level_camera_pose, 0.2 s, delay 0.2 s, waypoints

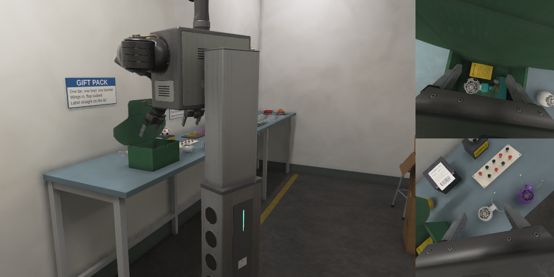R -106 271 1830, -29 82 49, 85 0 52, 83. L -312 285 1589, -44 87 23, 47 0 88, 98. Base. Camera 457, 0 20 98, 100 0 0
R473568708471582549585500552083 L422571647456587523547500588098 B500500500

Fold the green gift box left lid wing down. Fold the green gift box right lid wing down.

R472567707468582547581499558043 L422568644458587525553501585058
